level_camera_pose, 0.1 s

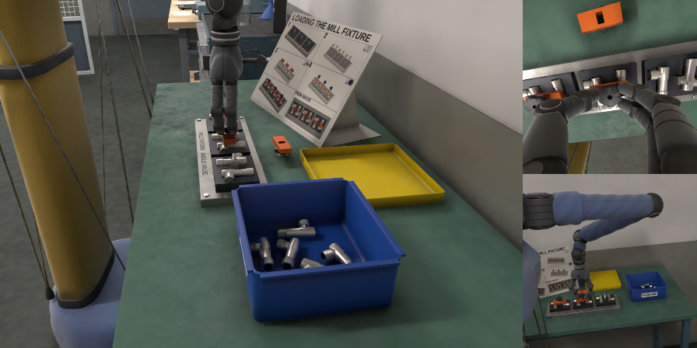R -74 366 928, 0 100 1, -6 1 -100, 29, tips 0 -28 176, 15 23 177, -15 24 177. Base. Camera 456, 0 47 88, 100 0 0
R481592482500600501494501400029t500500500i500500500m500500500 B500500500

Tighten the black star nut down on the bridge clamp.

R481592482500600501456501410014t500519493i500490497m500488496
